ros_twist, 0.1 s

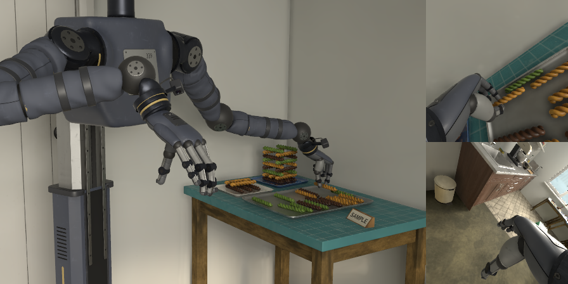R 490 -306 283, 0 0 -100, 100 0 0, 96, tips 15 -12 123, 21 106 124, 4 106 125, -13 107 122, -28 104 102. L 268 814 36, 0 0 -100, -35 -94 0, 3, tips 15 -33 124, 16 -58 125, 7 -43 72, -10 -40 64, -21 -39 58. Base. Camera 1151 -1181 541, -56 81 -16, 82 57 0

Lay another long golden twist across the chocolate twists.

right_twist: {linear: {x: 0.000, y: 0.000, z: 0.000}, angular: {x: 0.00, y: 0.00, z: 0.00}}
right_gripper: {position: 0.096}
right_thumb: {thumb_x: 0.000, thumb_y: 0.000, thumb_z: 0.000}
right_index: {index_x: 0.000, index_y: 0.000, index_z: 0.000}
right_middle: {middle_x: 0.000, middle_y: 0.000, middle_z: 0.000}
right_ring: {ring_x: 0.000, ring_y: 0.000, ring_z: 0.000}
right_little: {little_x: 0.000, little_y: 0.000, little_z: 0.000}
left_twist: {linear: {x: -0.132, y: -0.096, z: 0.054}, angular: {x: 0.00, y: 0.00, z: 0.85}}
left_gripper: {position: 0.000}
left_thumb: {thumb_x: 0.000, thumb_y: 0.000, thumb_z: 0.000}
left_index: {index_x: 0.000, index_y: 0.000, index_z: 0.000}
left_middle: {middle_x: 0.000, middle_y: -0.002, middle_z: -0.017}
left_ring: {ring_x: 0.000, ring_y: 0.000, ring_z: -0.018}
left_little: {little_x: 0.000, little_y: 0.000, little_z: 0.000}
cmd_vel: {linear: {x: 0.000, y: 0.000}, angular: {z: 0.00}}
